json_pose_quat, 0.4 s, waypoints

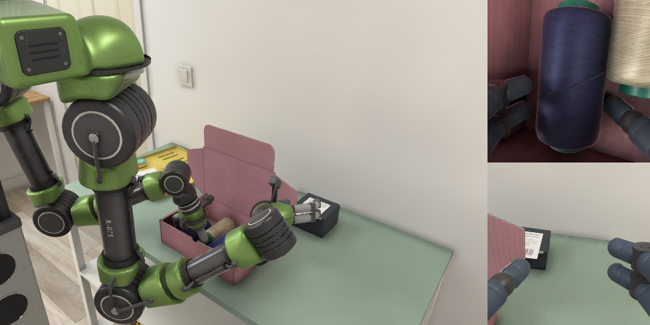R 440 -393 1052, 97 -4 -24, 2 -97 24, 64, tips 0 -41 145, 12 40 147, -12 40 147. L 388 -66 838, 26 38 -89, 1 -92 -39, 59, tips 0 38 145, 12 -38 147, -12 -38 147. Base. Camera -256 -760 1553, 71 55 -45, 62 -78 2
{"right": {"position": [0.440, -0.393, 1.052], "rotation": [0.090, 0.784, 0.084, 0.609], "gripper": 0.064, "thumb": [0.000, -0.041, 0.145], "index": [0.012, 0.040, 0.147], "middle": [-0.012, 0.040, 0.147]}, "left": {"position": [0.388, -0.066, 0.838], "rotation": [0.198, -0.971, 0.024, -0.130], "gripper": 0.059, "thumb": [0.000, 0.038, 0.145], "index": [0.012, -0.038, 0.147], "middle": [-0.012, -0.038, 0.147]}, "base": [0.000, 0.000, 0.000]}

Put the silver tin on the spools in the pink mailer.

{"right": {"rotation": [0.090, 0.784, 0.084, 0.608], "thumb": [0.000, -0.041, 0.146]}, "left": {"position": [0.383, -0.054, 0.884], "rotation": [0.188, -0.974, -0.009, -0.125], "index": [0.012, -0.037, 0.147]}}
